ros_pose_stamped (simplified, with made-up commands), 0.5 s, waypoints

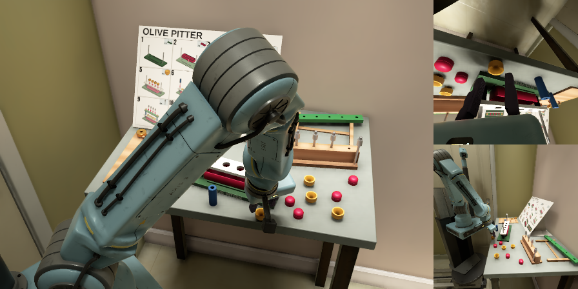R 449 -15 46, 9 24 -97, -93 36 0, 37. Base. Camera -27 -457 736, 50 60 -62, 75 -66 -3
pose: {position: {x: 0.4487, y: -0.0152, z: 0.0464}, orientation: {x: -0.559, y: 0.819, z: 0.074, w: 0.108}}
gripper: {position: 0.0368}
base: {forward: 0.0000, left: 0.0000, turn_left: 0.000}

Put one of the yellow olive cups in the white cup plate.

pose: {position: {x: 0.4504, y: -0.0159, z: 0.0237}, orientation: {x: -0.560, y: 0.819, z: 0.073, w: 0.107}}
base: {forward: 0.0000, left: -0.0001, turn_left: 0.000}
